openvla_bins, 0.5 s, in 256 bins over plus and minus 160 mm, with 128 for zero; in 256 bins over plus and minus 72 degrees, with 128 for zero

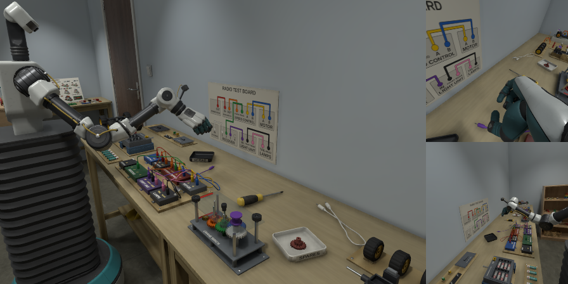R -38 -44 1248, 33 68 65, 80 16 -57, 8, tips 18 30 107, 18 64 108, 7 43 74, -10 40 66, -21 39 59. Base. Camera 533, -3 -95 -31

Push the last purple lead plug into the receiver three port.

131 203 152 128 129 128 22 128 128 128 128 128 128 128 128 128 128 128 128 128 128 128 128 128 128
